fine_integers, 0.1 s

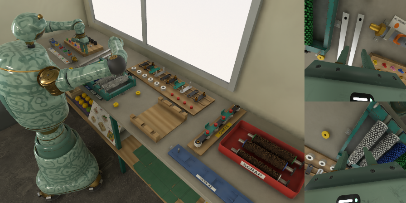R 490 -176 124, -3 0 -100, -75 66 2, 48. L 507 317 96, -1 0 -100, -17 99 0, 38. Base. Camera -122 -1181 888, 50 56 -66, 74 -68 -2
49029,-17631,12412,12925,-28390,-214,4829,50663,31707,9551,2614,-31250,7,3809,0,0,0

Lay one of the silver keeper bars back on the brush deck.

49912,-19876,12059,19443,-24461,-159,4828,50650,31721,9566,2613,-31251,2,3809,-2,4,0
